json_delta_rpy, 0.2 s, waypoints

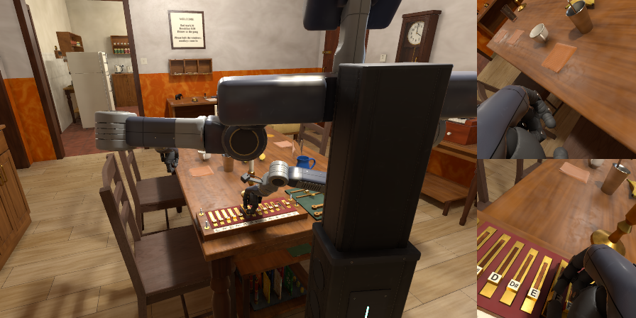R 355 179 808, -8 26 -96, 97 24 -2, 2, tips 18 34 106, 18 56 108, 7 45 63, -10 43 56, -22 41 51. L 500 467 933, 0 0 -100, -99 16 0, 14, tips 18 -26 107, 17 -67 108, 7 -44 74, -10 -40 66, -21 -39 59. Base. Camera -535 271 1375, 93 -6 -36, -7 -100 -1

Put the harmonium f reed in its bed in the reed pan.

{"right": {"position": {"x": -0.1, "y": -0.5, "z": -0.8}, "rotation": {"roll": -0.2, "pitch": -0.2, "yaw": 0.5}, "grip": 0.00, "thumb": {"thumb_x": -1.2, "thumb_y": 4.0, "thumb_z": -3.0}, "index": {"index_x": 2.1, "index_y": -11.0, "index_z": -7.1}, "middle": {"middle_x": 0.0, "middle_y": 0.1, "middle_z": 0.0}, "ring": {"ring_x": -0.1, "ring_y": 0.3, "ring_z": -0.2}, "little": {"little_x": 0.4, "little_y": 0.0, "little_z": 0.0}}, "left": {"position": {"x": -0.1, "y": -0.1, "z": 0.1}, "grip": 0.14, "thumb": {"thumb_x": 0.0, "thumb_y": 0.4, "thumb_z": -0.1}, "index": {"index_x": 0.7, "index_y": -0.2, "index_z": -0.3}, "middle": {"middle_x": 0.0, "middle_y": 0.0, "middle_z": -0.3}, "ring": {"ring_x": -0.1, "ring_y": 0.0, "ring_z": 0.0}, "little": {"little_x": -0.2, "little_y": -0.1, "little_z": -0.1}}}
